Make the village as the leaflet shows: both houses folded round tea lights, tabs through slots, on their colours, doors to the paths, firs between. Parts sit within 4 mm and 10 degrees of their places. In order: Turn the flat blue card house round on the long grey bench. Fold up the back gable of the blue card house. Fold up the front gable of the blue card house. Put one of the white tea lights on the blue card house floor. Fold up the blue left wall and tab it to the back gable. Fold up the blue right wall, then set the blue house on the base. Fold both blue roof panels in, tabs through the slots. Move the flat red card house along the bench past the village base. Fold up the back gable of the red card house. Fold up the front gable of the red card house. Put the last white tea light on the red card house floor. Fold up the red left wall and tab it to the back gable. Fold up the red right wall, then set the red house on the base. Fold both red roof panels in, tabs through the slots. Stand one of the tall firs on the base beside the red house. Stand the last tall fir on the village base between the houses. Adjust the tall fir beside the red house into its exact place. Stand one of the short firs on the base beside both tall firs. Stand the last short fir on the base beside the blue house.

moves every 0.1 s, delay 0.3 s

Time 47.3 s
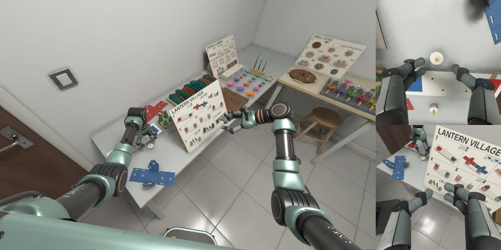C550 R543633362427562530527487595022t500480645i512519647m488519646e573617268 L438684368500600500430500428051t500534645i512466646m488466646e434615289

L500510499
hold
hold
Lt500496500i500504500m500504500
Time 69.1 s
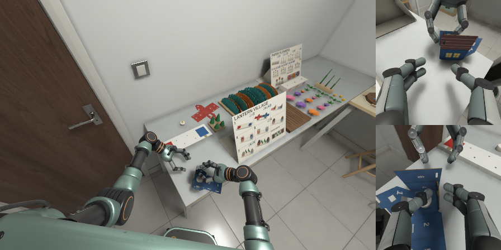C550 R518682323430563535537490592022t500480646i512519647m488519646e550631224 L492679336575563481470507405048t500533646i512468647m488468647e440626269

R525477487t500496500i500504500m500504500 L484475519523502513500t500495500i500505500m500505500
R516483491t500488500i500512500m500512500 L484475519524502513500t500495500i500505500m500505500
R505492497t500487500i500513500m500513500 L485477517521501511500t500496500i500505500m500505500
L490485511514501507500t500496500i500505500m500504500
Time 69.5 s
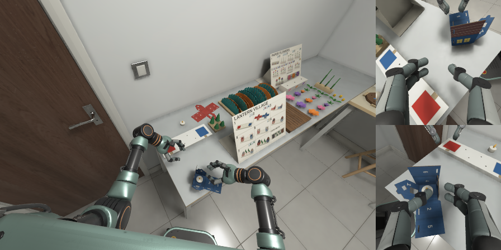C550 R528673319431563535537490592024t500479646i512520647m488520646e560631219 L485669346561579504464532412036t500527645i512474646m488474646e439628264

L495495503t500498500i500501500m500501500
Rt500499500 L499499500t500493498i500505499m500505499
R500499499 Lt500498500i500501500m500501500
Lt500493498i500506499m500506499
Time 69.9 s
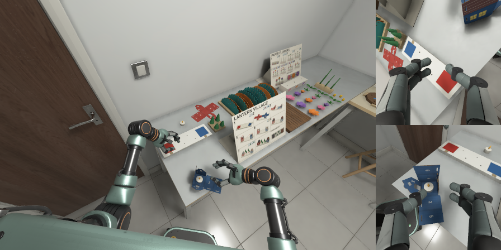C550 R530670318430563535537490592049t500466646i512532647m488532647e562631218 L479661352551583523457547423025t500522645i512479646m488479646e440629261

Lt500500501i500501500m500501500
R500500498 L500499498t500502501i500499501m500500501
L500500498i500498501m500498501
Lt500503501
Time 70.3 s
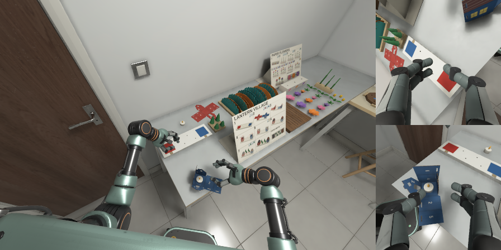C550 R530670318430563535537490592050t500466646i512533647m488533647e562631218 L479661352551583523457547423016t500516644i512483646m488483646e439629261

R500499499
hold
hold
B499498502
B494492506
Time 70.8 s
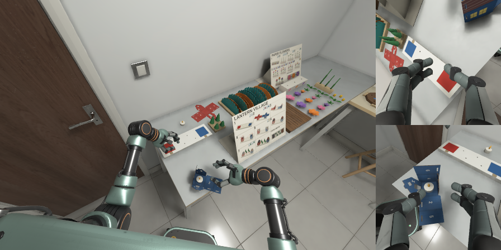C550 R530670317430563535537490592050t500466646i512533647m488533647e562631218 L479662352551583523457547423021t500520646i512482647m488481647e440629261

B488482513
B482472520
L504497496 B476463527
B471455532
B468449536
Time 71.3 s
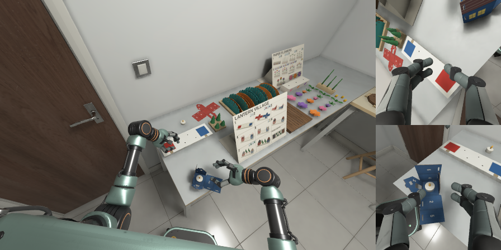C550 R531670316431563535537490592050t500466646i512533647m488533647e565631215 L480662351551583522457547423022t500520646i512482647m488481647e442629258

B466445539
B464442542
B463441543
B464442542
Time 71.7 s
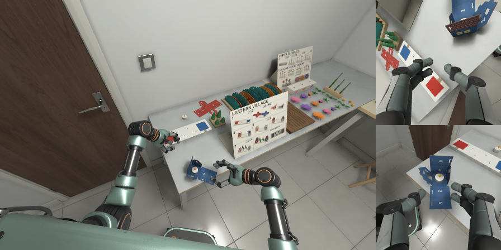C550 R531670317430563535537489592050t500466646i512533647m488533647e565631216 L480661352551583523457547423022t500520646i512482647m488481647e442629258

B466445539
B469450535
B472455532
B477464527
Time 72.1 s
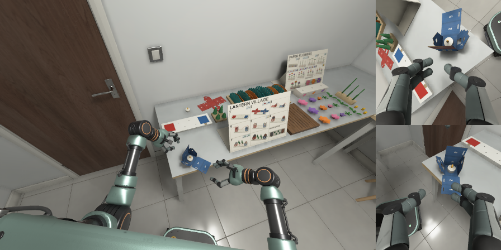C550 R530670318430563535537489592050t500466646i512533647m488533647e564631217 L479661352551583523457548423022t500520646i512482647m488481647e441629259

B483473520
B488482513
B494491507
hold
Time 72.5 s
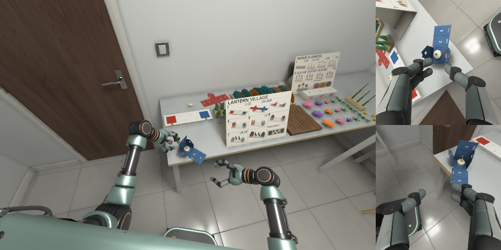C550 R530670318430562535537490592050t500466646i512533647m488533647e562631218 L479661353551583523457547423022t500520646i512482647m488481647e439629261

hold
hold
R500499498
hold
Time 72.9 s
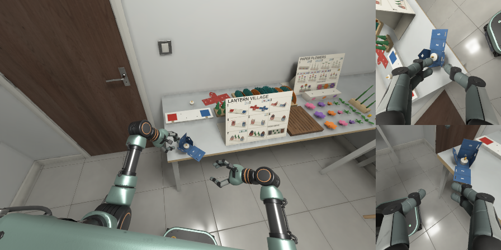C550 R530670318430563535537490592050t500466646i512533647m488533647e562631218 L479662352551583523457547423022t500520646i512482647m488481647e439629262

hold
hold
hold
hold
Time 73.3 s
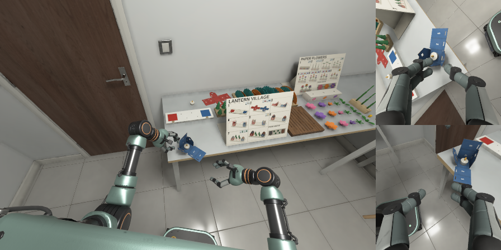C550 R530670317430563535537490592050t500466646i512533647m488533647e562631218 L479662352551583523457547423022t500520646i512482647m488481647e440629261

hold
R498505515500502498500 L501509496506501503500
R497510532500504496500 L501518493511501506500
R495513542499505496500 L501524491513501507500
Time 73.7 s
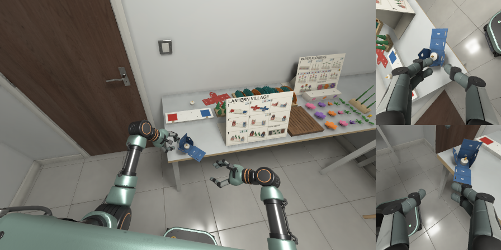C550 R530670317430563535537490592050t500466646i512533647m488533647e562631217 L479662352551583523457547423022t500520646i512482647m488481647e440629261

R495513542499505495500 L500521493513501507500
R496513540499504495500 L500513495509501505500
R496513541500505495500
R496513539500505495500
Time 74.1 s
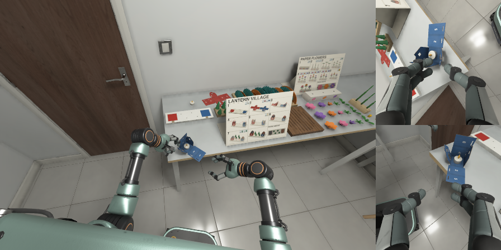C550 R529675331435566538541489590050t500466646i512533647m488533647e556631232 L480669350545583534452554431022t500520646i512482647m488481647e444631250

R496512538500505495500
R497506523
R499501507500501498500
R500499499
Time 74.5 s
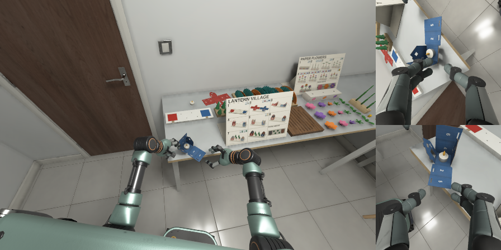C550 R527681348442571541546487588050t500466646i512533647m488533647e553629247 L480672349542582538450557435022t500520646i512481647m488481647e445631248

hold
hold
hold
hold
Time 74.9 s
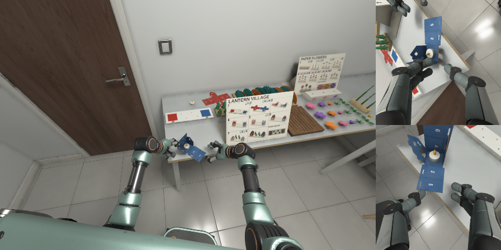C550 R527682352445572542547486587050t500466646i512533647m488533647e552628249 L480672349542582538450557435022t500520646i512481647m488481647e445631248

R500499500 L500499500
R500499500 L500499500
hold
hold
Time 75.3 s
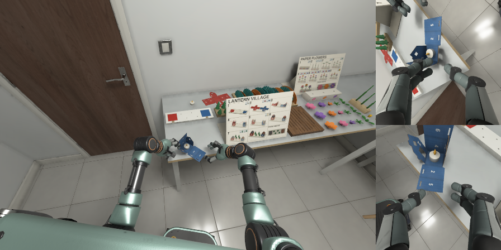C550 R527682352445572542547486587050t500466646i512533647m488533647e552628249 L480672349542582538450556434022t500520646i512481647m488481647e445631248

R500506500500499500500 L504507502
R499512501500498500500 L507515506
R499516502500497500500 L510519508500499500500
R498515502500497500500 L510517508
R498515501500497500500 L510517508
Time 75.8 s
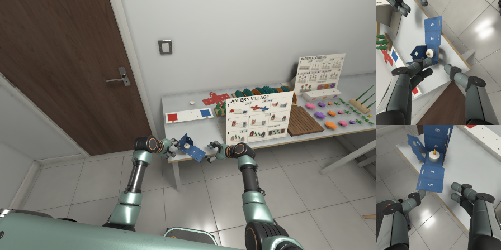C550 R527684353444572541546486587050t500466646i512533647m488533647e553628251 L481674351542582538450556435022t500520646i512481647m488481647e447631250

R498514501500497500500 L509517507t500499500i500501500m500501500
R499508500 L507514506t500495499i500504499m500504499
L505510504t500498500i500502500m500502500
Lt500495498i500504499m500504499
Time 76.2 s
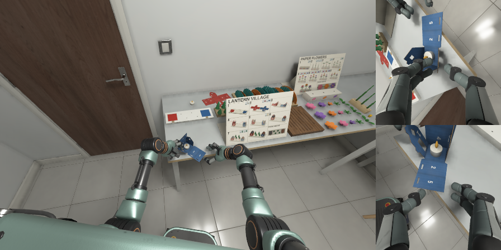C550 R526691353442572539542486589050t500466646i512533647m488533647e554626255 L485682354542582538450556434022t500520646i512482647m488481647e449630253

R500499499 Lt500501500i500500501m500500501
Li500499500
Lt500498501i500503500m500503500
Li500505500m500506500
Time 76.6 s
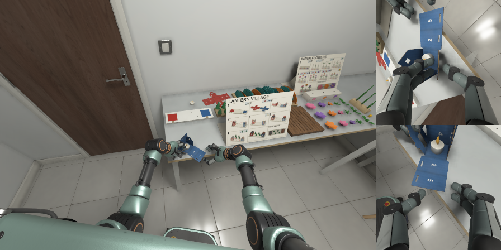C550 R526693353442572538541486590050t500466646i512533647m488533647e554626255 L487685356542582539450556434015t500516645i512485646m488484646e450629255

Lt500496500
Lt500495500i500505500m500505500
Lt500495500i500505500m500506500
Li500505500m500506500
